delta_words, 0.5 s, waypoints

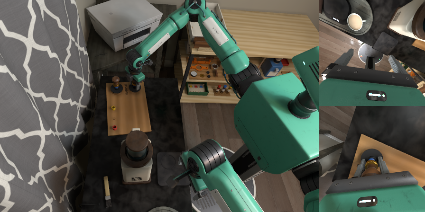R -49 960 775, 0 100 0, 67 0 -74, 38. L 166 710 190, 0 100 0, -35 0 94, 110. Camera 1000, 8 83 55, 100 -10 0

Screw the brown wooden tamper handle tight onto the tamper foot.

R right 2 down 8 away 2 cw 65 close 9 L left 1 away 1
